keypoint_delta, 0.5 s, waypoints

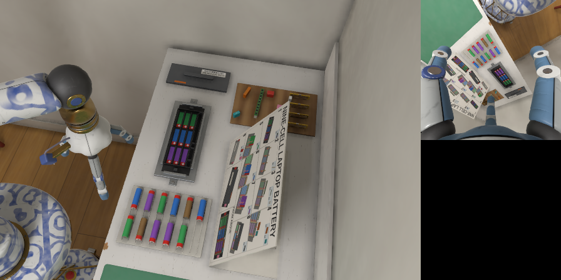R -225 814 456, 0 100 0, -25 0 97, 142, tips 0 -82 147, 71 41 147, -71 41 147. Base. Camera 1213, 2 85 53, 100 -2 0

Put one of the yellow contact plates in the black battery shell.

R500500500 B532608450
